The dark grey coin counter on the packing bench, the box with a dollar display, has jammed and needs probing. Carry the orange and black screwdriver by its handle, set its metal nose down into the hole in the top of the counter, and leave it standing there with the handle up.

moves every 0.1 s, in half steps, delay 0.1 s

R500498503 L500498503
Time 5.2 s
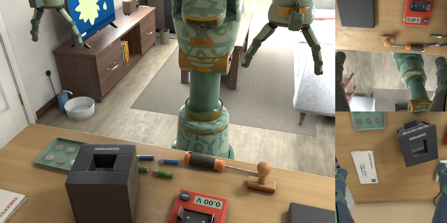C533 R444548398500600500595500470083t500451596i500549597e419513455 L537545358500600500405500530083t500550596i500451597e589512393

L497508510500502500500
L490522520500506500500
L485534526504516498500
L482542534507528498500t500499500i500501500
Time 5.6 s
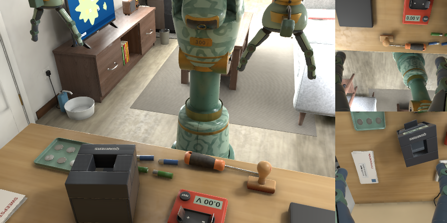C533 R444548398500600500595500470083t500451596i500549597e419513455 L535550361501600501407500536083t500550596i500451597e589514393

L481544535507534498500t500496501i500506502
L482540534507536498500t500489503i500516504
L482540534506536495500t500495501i500508502
L482542534506536495500t500485502i500523502
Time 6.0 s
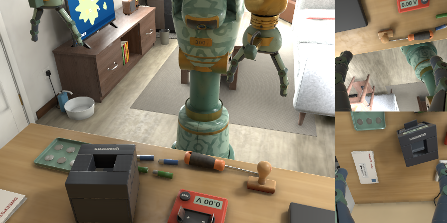C533 R444548398500600500595500470083t500451596i500549597e419513455 L530559369505600506420500559070t500542598i500461600e586518391

L481542535506536495500t500501499i500498499
L481544538506536495500t500487501i500519499
L480548540505536494500t500506497i500489496
L478548539505536494500t500491499i500512498
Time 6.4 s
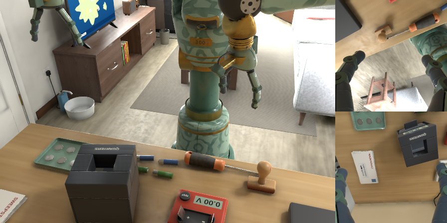C533 R444548398500600500595500470083t500451596i500549597e419513455 L526568375510599508436500577051t500534599i500472600e583521390

L477550540505536494500t500505497i500489497
L479552541504536495500t500502499i500493498
L480552543502536494500t500504499i500491498e462516491
L480552543503536492500t500499500i500498499e456520492
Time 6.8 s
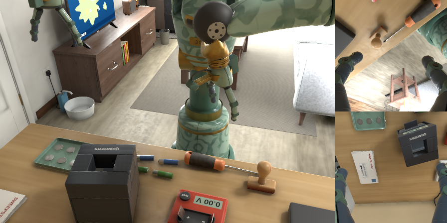C533 R444548398500600500595500470083t500451596i500549597e419513455 L521580384517598508460500592061t500537597i500465598e577526388

L479554541503536492500
L479556541500536493500
R503500502 L480556543500536493500i500501500
L481554541500536493500
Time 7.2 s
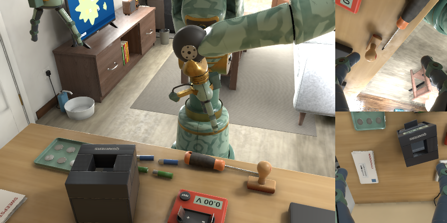C533 R444548398500600500595500470083t500450596i500549597e419514455 L516592393525597503487500599060t500535597i500465597e567531386

L483554539500536493500
L484556538500536493500
L486552535499534494500
L490546530499530494500
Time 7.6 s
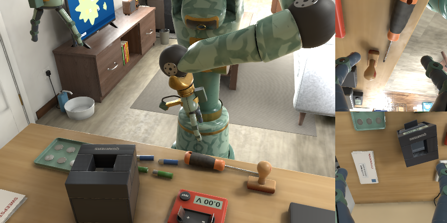C533 R444548398500600500595500470083t500450596i500549597e419514455 L512605401531595496515500599059t500535597i500465597e556539387

L494536521498524496500
L498522513497516498500
L501512508498510499500
hold
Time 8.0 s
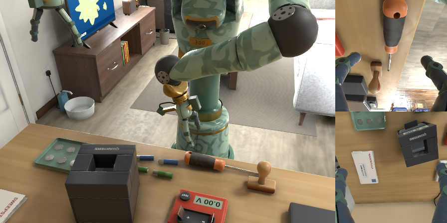C533 R444548398500600500595500470083t500450596i500549597e419514455 L510612405532594489531500595059t500535597i500465597e550543389

hold
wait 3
L503496502
hold
hold
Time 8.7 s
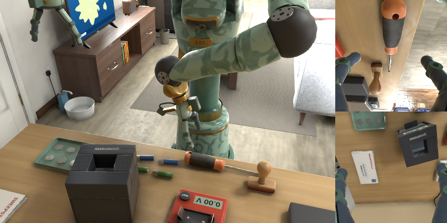C533 R444548398500600500595500470083t500450596i500549597e419514455 L511612405532594489532500595059t500535597i500465597e549544389

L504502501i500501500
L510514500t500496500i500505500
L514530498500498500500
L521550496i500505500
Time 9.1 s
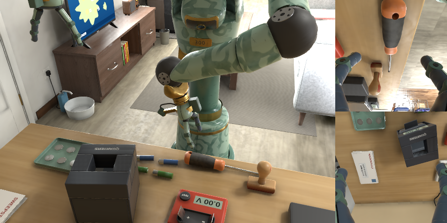C533 R444548398500600500595500470083t500450596i500549597e419514455 L511613405532594489531500595057t500534597i500466597e550544389

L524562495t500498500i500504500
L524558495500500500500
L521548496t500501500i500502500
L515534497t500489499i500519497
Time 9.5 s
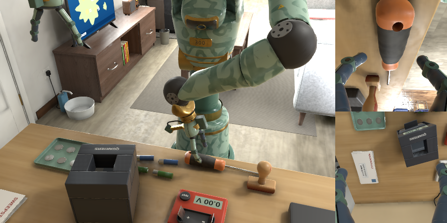C533 R444548398500600500595500470083t500450596i500549597e419514455 L516627404533594490531500595048t500531597i500472597e552552391

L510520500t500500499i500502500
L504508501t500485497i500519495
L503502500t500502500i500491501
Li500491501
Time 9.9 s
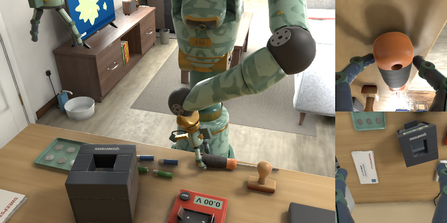C533 R444548398500600500595500470083t500450596i500549597e419514455 L517631403533594490531500595033t500525596i500482596e552554392

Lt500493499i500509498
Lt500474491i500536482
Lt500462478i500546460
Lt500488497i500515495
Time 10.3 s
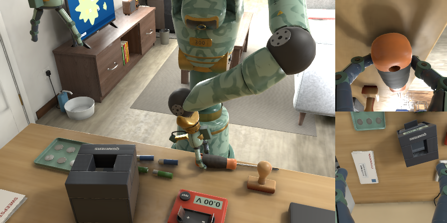C533 R444548398500600500595500470083t500450596i500549597e419514455 L517631403533594490531500595027t500521596i500483596e552554392

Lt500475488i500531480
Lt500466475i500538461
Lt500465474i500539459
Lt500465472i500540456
